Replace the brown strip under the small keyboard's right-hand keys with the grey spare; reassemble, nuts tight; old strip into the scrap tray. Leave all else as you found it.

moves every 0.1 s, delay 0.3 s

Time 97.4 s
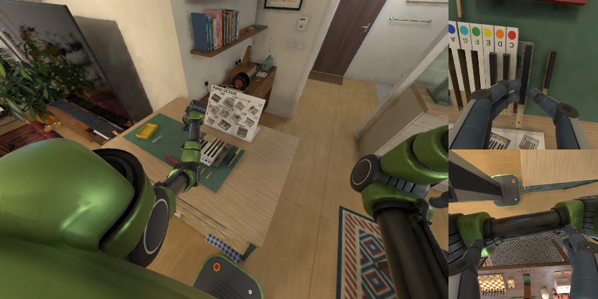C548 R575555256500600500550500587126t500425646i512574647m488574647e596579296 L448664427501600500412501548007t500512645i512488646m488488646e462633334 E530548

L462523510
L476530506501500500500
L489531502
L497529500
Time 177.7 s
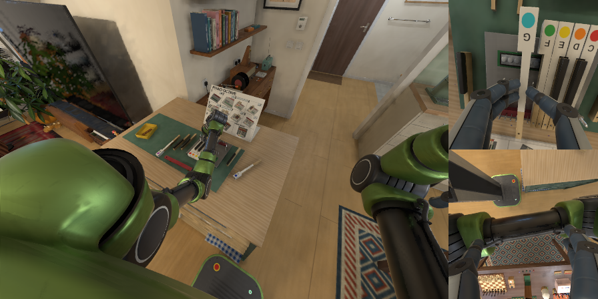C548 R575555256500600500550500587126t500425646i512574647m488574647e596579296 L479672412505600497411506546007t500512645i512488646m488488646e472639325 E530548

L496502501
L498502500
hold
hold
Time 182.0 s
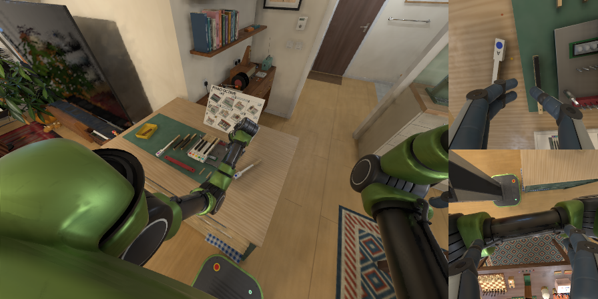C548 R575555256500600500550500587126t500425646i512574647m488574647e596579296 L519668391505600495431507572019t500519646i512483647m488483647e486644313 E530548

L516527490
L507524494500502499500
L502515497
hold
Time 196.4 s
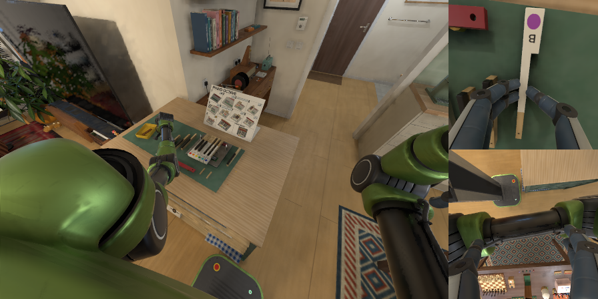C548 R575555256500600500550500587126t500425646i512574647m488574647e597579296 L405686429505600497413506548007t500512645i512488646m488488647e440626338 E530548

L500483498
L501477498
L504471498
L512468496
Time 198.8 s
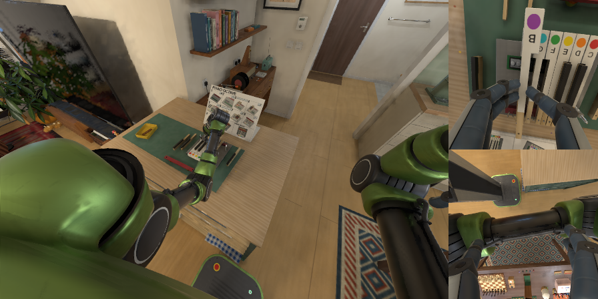C548 R575555256500600500550500587126t500425646i512574647m488574647e596579296 L484668408505600497411506546007t500512645i512488646m488488647e474640323 E530548

hold
hold
hold
hold
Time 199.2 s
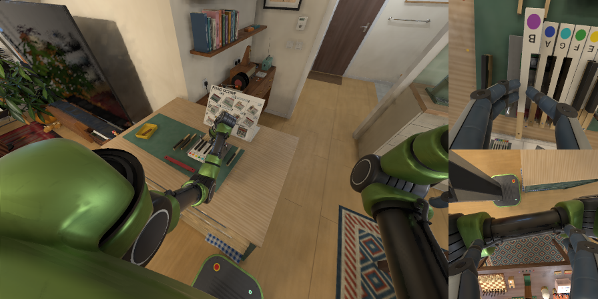C548 R575555256500600500550500587126t500425646i512574647m488574647e596579296 L490672406505600496411506546007t500512645i512488646m488488647e476641322 E530548

L500502499501500499500
L499504499
L499505499501501499500
L499505499
L500505499
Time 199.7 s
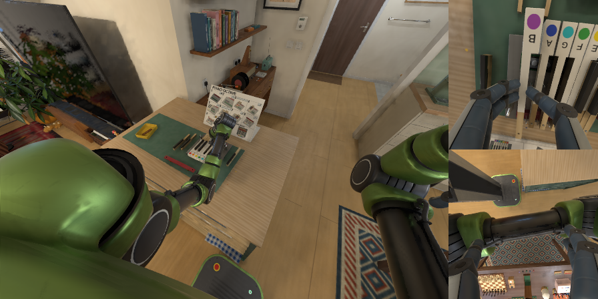C548 R575555256500600500550500587126t500425646i512574647m488574647e596579296 L490673407505600497411506546007t500512645i512488646m488488647e476641322 E530548

L500506499
L499506499
L499506499500501500500
L499506500
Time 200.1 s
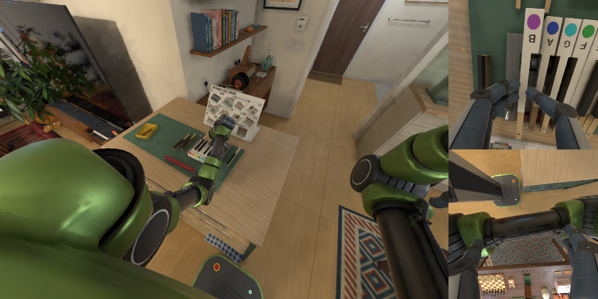C548 R575555256500600500550500587126t500425646i512574647m488574647e596579296 L490675407506600497412507547007t500512645i512488646m488488647e476642321 E530548

L499505500501502500500
L499503500t500488496
hold
hold
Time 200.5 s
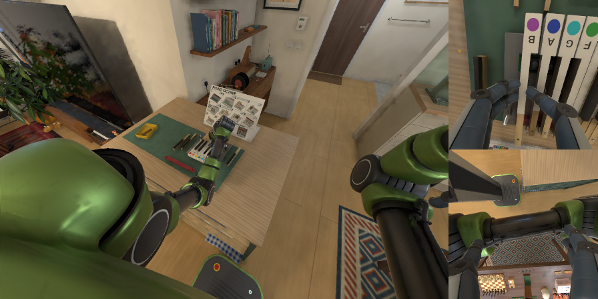C548 R575555256500600500550500587126t500425646i512574647m488574647e596579297 L490678407506600497412507548007t500512645i512487647m488488646e476643320 E530548

hold
L500497499499499500500
L501493499
L501489499499498500500
L501487498
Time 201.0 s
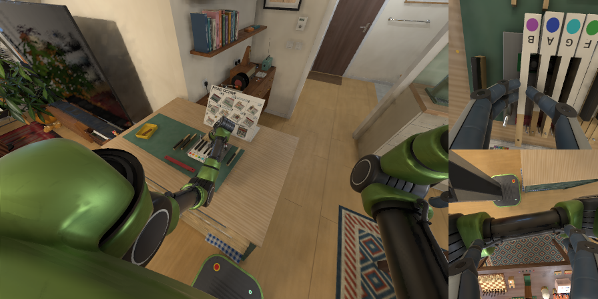C548 R575555256500600500550500587126t500425646i512574647m488574647e596580297 L490678407506600498413506549007t500512646i512487647m488488646e475643320 E530548

L501487498
L500489498
hold
hold
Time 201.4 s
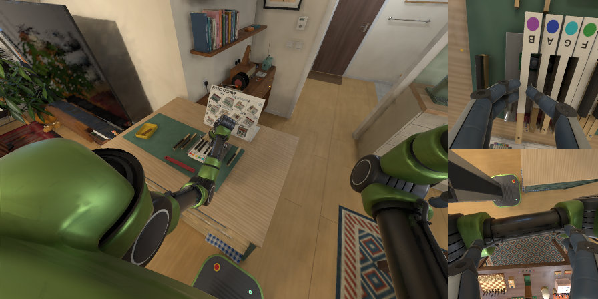C548 R575555256500600500550500587126t500425646i512574647m488574647e596579296 L490675407506600497412507547007t500512646i512487647m488488647e476642320 E530548

hold
hold
L500499499496500504500
L501499499493500507500
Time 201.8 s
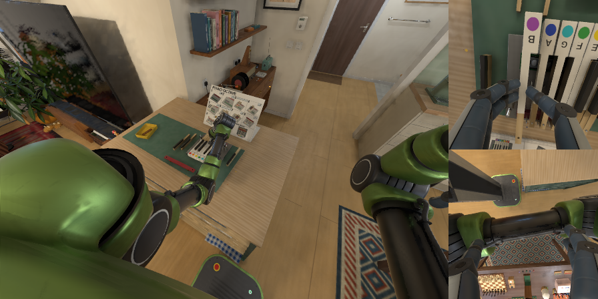C548 R575555256500600500550500587126t500425646i512574647m488574647e596579296 L490673407506600497412507547007t500512646i512487647m488488647e476642321 E530548

L501500500494500507500
L501501500
hold
hold
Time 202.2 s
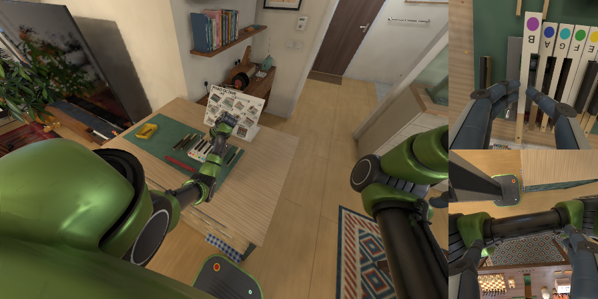C548 R575555256500600500550500587126t500425646i512574647m488574647e596579296 L490673407500600491412504547007t500512646i512487647m488488647e478639324 E530548

L499499498
hold
hold
L500500499
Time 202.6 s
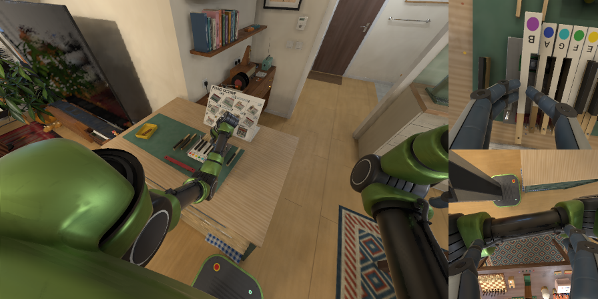C548 R575555256500600500550500587126t500425646i512574647m488574647e596579296 L490673407499600491412503547007t500512646i512487647m488488647e478639324 E530548

L500501499
L500502499
L499502499
L500501500
hold
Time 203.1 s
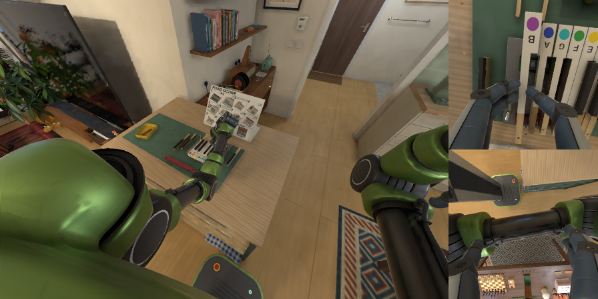C548 R575555256500600500550500587126t500425646i512574647m488574647e596579296 L490674407499600491412503547007t500512646i512487647m488488647e478639324 E530548

L501500500
L501499500t500489495i500511496
L500499499
hold
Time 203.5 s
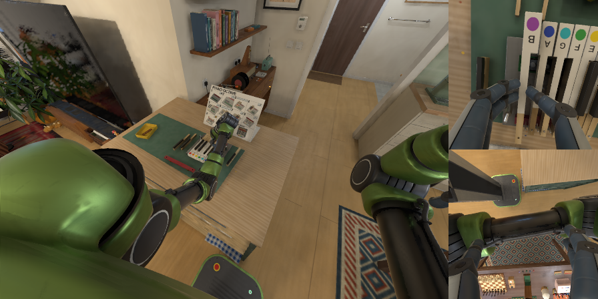C548 R575555256500600500550500587126t500425646i512574647m488574647e596579296 L490675407499600491412503547007t500512646i512487647m488488647e478639324 E530548

L499499497
L498499497
L498499496
hold
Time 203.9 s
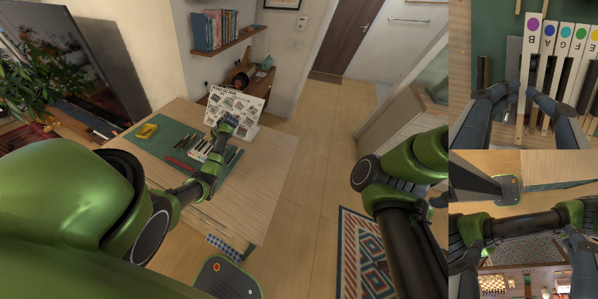C548 R575555256500600500550500587126t500425646i512574647m488574647e596579296 L490675407499600491412503547007t500512646i512488647m488488647e478639324 E530548

hold
L500499499
L501501500
L501503500
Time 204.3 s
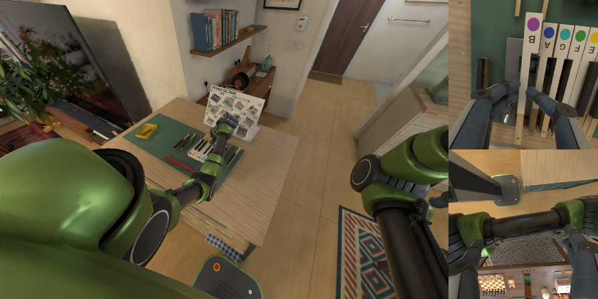C548 R575555256500600500550500587126t500425646i512574647m488574647e596579296 L490675406499600491412503547007t500512646i512488647m488488647e478639324 E530548

hold
hold
hold
hold
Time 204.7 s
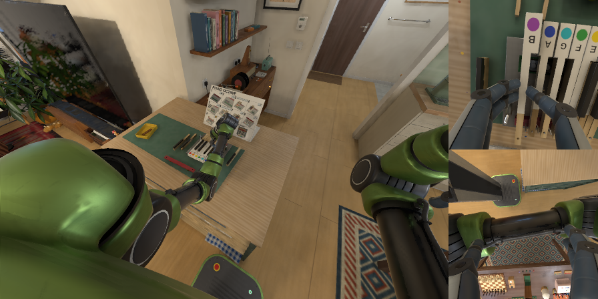C548 R575555256500600500550500587126t500425646i512574647m488574647e596579296 L490675406499600491412503547007t500512646i512488647m488488647e478639324 E530548

L499502499
L499505500500501500500
L498507500500502500500
L499506500
L499503499
hold
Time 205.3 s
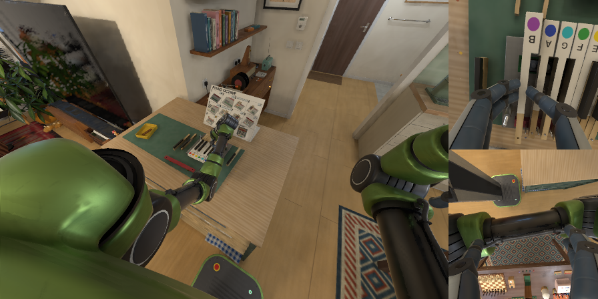C548 R575555256500600500550500587126t500425646i512574647m488574647e596579296 L490677407499600491412503547007t500512646i512488647m488488647e478639324 E530548

hold
Lt500494498i500506498m500505498
L499499499t500499500i500501500m500501500
L499497499t500502500i500499500m500499500
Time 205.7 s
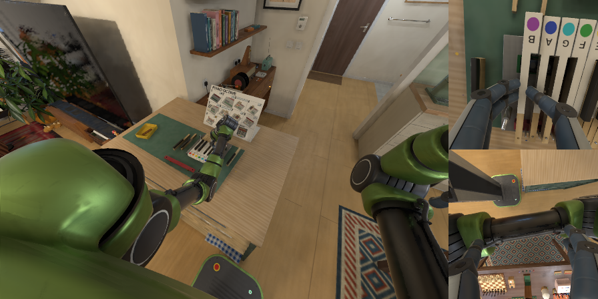C548 R575555256500600500550500587126t500425646i512574647m488574647e596579297 L490678407499600491412503548007t500512645i512488647m488488647e478640323 E530548

L499496499t500503500i500498500m500497500
L499492499t500504500i500497500m500496500
L499488499t500506500i500496500m500496500
L498483500i500497500m500498500
